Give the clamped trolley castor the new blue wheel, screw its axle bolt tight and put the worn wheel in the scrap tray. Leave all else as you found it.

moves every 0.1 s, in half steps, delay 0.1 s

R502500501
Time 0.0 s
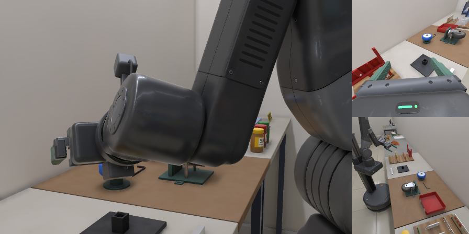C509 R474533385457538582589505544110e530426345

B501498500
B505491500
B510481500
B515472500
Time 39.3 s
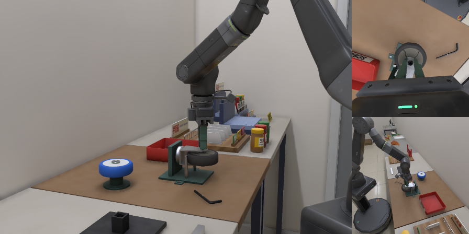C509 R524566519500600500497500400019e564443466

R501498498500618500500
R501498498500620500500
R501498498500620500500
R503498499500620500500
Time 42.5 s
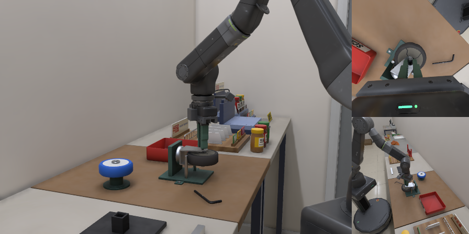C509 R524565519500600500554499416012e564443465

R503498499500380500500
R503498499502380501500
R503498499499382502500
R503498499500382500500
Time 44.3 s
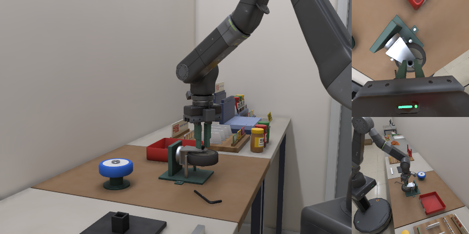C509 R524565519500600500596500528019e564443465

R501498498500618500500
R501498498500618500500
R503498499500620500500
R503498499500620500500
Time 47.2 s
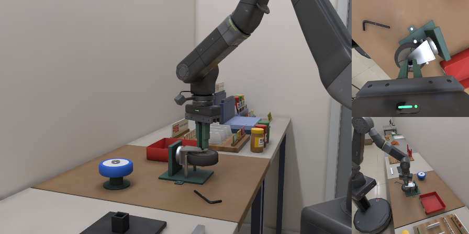C509 R524565519500600500419500559012e564442465

R503498499500382500500
R503498499500380500500
R503498499500380500500
R503498499500380500500
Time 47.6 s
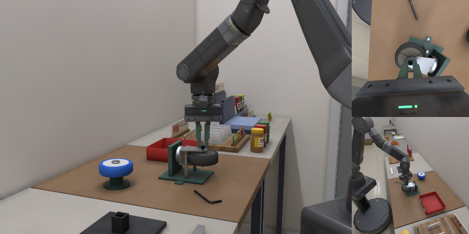C509 R524565519500600500403500474012e564442465

R503498499500380500500
R503498499500382500500
R503498499500382500500
R503498499500380500500
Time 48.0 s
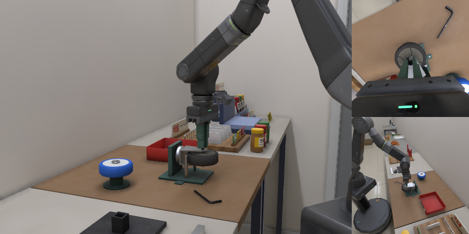C509 R524565519500600500449500414012e564442465

R503498499500380500500
R503498499500382500500
R503498499500382500500
R503498499500380500500
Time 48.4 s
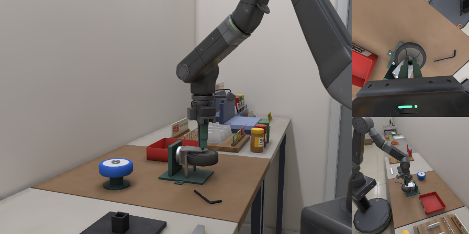C509 R524565519500600500544500410012e564442465

R503498499500380500500
R503498499500380500500
R503498499500380500500
R503498499500380500500
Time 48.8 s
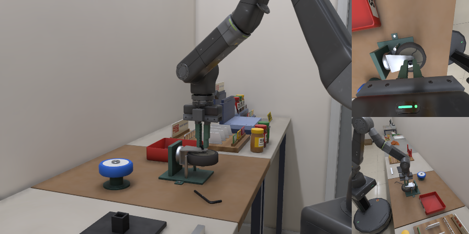C509 R524565519500600500597500477012e564442465

R503498499500382500500
R503498499500390500500
R501496498500430500500
R501494498500474500500
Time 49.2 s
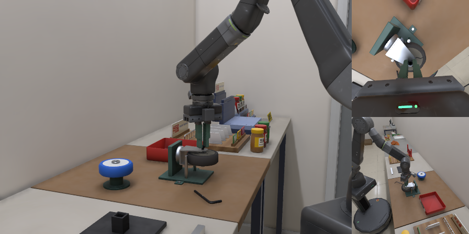C509 R524565519500600500587500550012e564442465

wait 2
R503498499
hold
R503496499
R501484498
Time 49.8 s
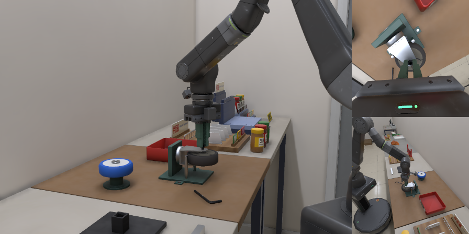C509 R524564519501600500580500559012e564442465

R501468498
R503450499
R503438499
R504436497
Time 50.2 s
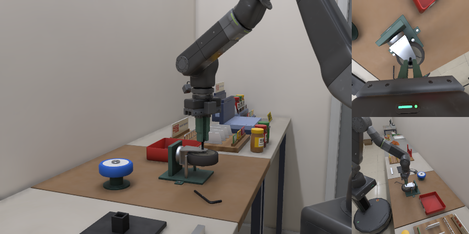C509 R524557519500600500581500559012e568439462

R509444496501504498500
R521456491508516493500
R535470483515530485500
R549492474524542481500
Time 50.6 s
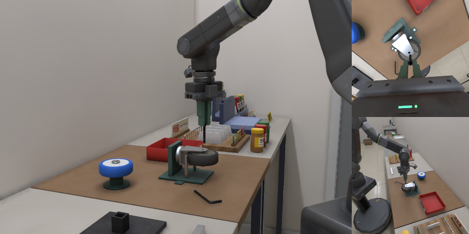C509 R527546518504600504585495552012e573434456

R554512473531550481500
R550530475536552485500
R543542480539552492500
R536550485541548500500
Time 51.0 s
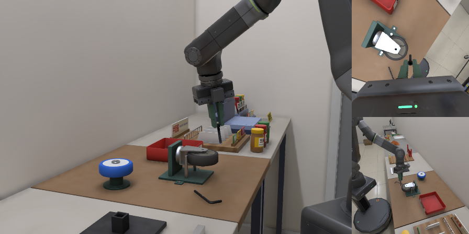C509 R538550513520595522596476515012e573433450

R530552487540544506500
R524554486535538515500
R519558483530534519500
R513562477524530523500
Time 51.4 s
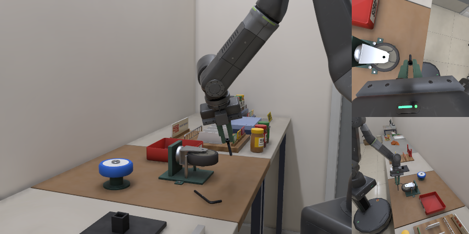C509 R543561510524588541596483479012e567436451

R506564473517526523500
R499558472508516518500
R497548473503508511500
R494534474
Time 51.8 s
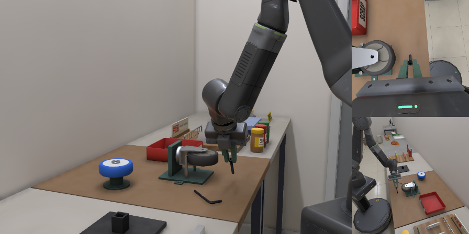C509 R544574505519586547593499464012e559441454

R491524475
R491522475
R491526475
R492532477
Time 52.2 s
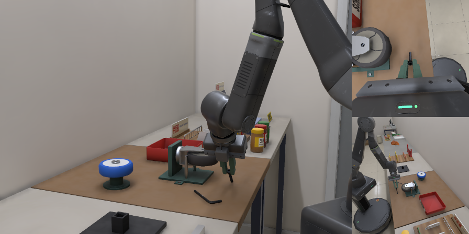C509 R542580499518586547593500463012e553444453

R494534483
R498528487
R501522494
R502514497
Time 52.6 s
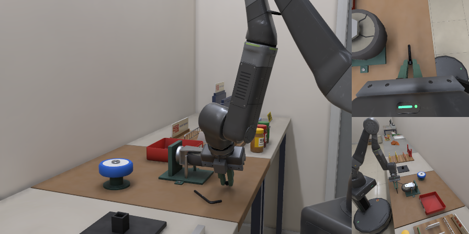C509 R540587496518586547593500463012e547449455

R501506498500502500518
R503502499
hold
hold
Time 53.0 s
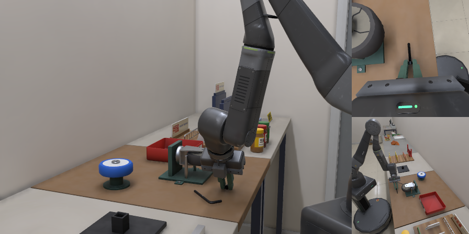C509 R540588495519586547593500462016e546450455

hold
hold
hold
hold
R500486500499500502500
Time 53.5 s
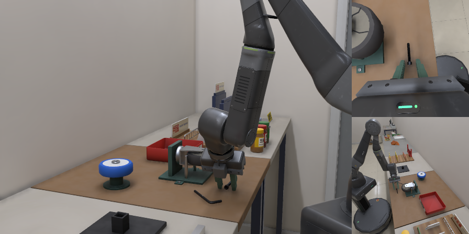C509 R540589496519586547593500462030e546450455

R500472500498504503500
R502454497496512511500
R502438497492524518500
R500420496488540530500
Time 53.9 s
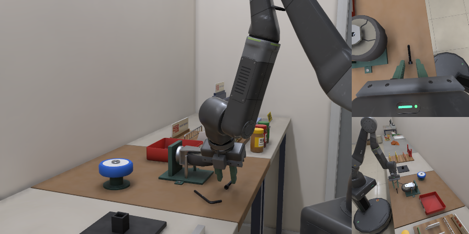C509 R540581495517589543590504456030e552445453

R497408494485552540540
R497408494483556543540
R496414495480558544540
R493420508480558544540
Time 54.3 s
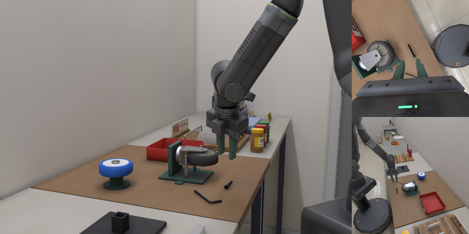C509 R539560494500597526559521422049e578430443

R492430523480558544540
R489450544480558544540
R486470563481556542540
R483490575481556542500
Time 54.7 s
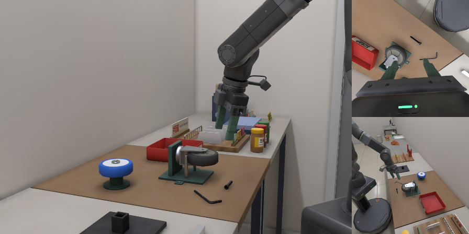C509 R536549503477596516513520403076e590426443

R485508576482552540500
R489528556486544533500
R490542531490536526500
R488550514493530521500
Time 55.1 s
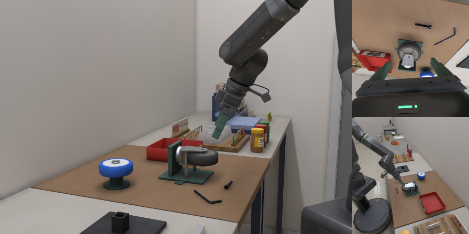C509 R533554515459590517476507403110e586430453

R486550508494524519500
R487536502495516513500
R492520502496508507500
R496508500498504503500
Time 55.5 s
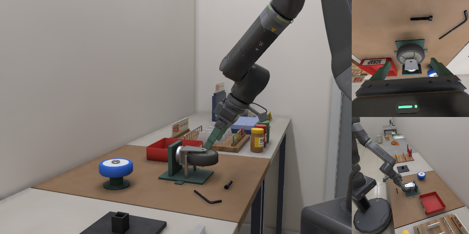C509 R530562517452586519463500407110e581433460

R498504499
R498502499
hold
hold
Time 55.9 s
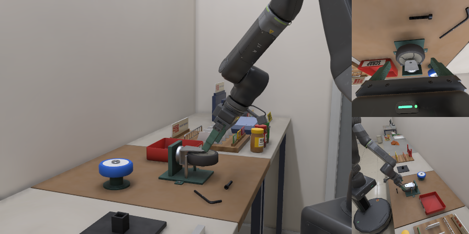C509 R530563517452586519463500407110e581434461

hold
R495510502
R485526506
R475542509
R471550511
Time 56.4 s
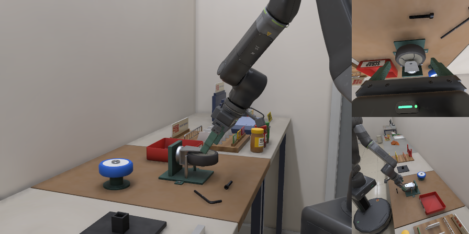C509 R527567518452586519463500407110e576437465

R475544509
R484532505
R492516502
R497506501
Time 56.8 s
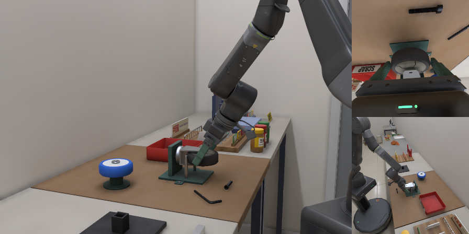C509 R522576520452586519463500407110e570442471

hold
R501500498
R501500498500500500460
R501498498500500500460
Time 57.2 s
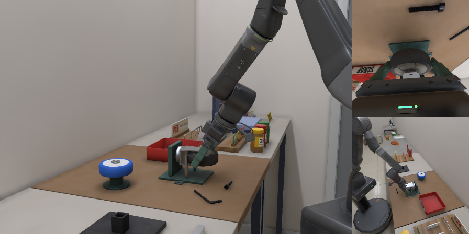C509 R522576520452586519463500407110e570442471

R501498498500500500460
hold
hold
R503498499502500501490
